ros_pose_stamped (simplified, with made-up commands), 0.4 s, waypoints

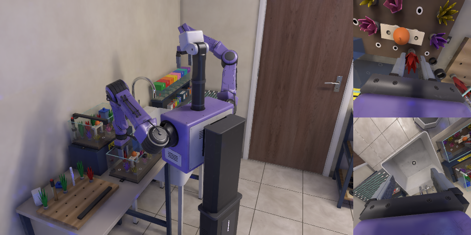R 473 -347 538, 0 0 -100, 0 100 0, 94. L 494 151 72, 0 0 -100, -38 92 0, 35. Base. Camera -699 858 929, 66 -63 -41, -70 -72 -1
right_pose: {position: {x: 0.4734, y: -0.3473, z: 0.5378}, orientation: {x: 0.000, y: -1.000, z: 0.000, w: 0.000}}
right_gripper: {position: 0.0940}
left_pose: {position: {x: 0.4945, y: 0.1513, z: 0.0715}, orientation: {x: -0.194, y: 0.981, z: 0.000, w: 0.001}}
left_gripper: {position: 0.0351}
base: {forward: 0.0000, left: 0.0000, turn_left: 0.000}

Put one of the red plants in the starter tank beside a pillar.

right_pose: {position: {x: 0.4734, y: -0.3474, z: 0.5378}, orientation: {x: 0.000, y: -1.000, z: 0.000, w: 0.000}}
left_pose: {position: {x: 0.4948, y: 0.1512, z: 0.0637}, orientation: {x: -0.201, y: 0.980, z: -0.001, w: 0.001}}
left_gripper: {position: 0.0310}
base: {forward: 0.0003, left: 0.0000, turn_left: 0.000}
